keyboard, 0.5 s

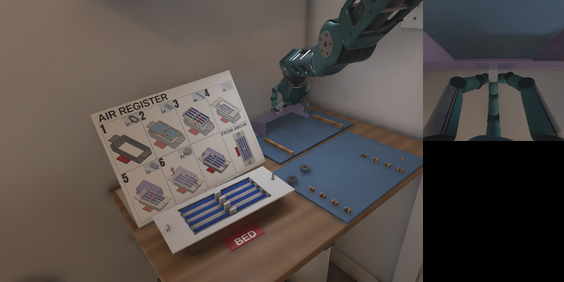R 183 444 1002, -39 71 58, -92 -36 -19, 7, tips 0 -15 151, 12 7 151, -5 3 151. Base. Camera 525, -6 49 87, 99 12 0

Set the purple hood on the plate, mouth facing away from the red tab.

> d8 r35 s9 e2 l2 x7
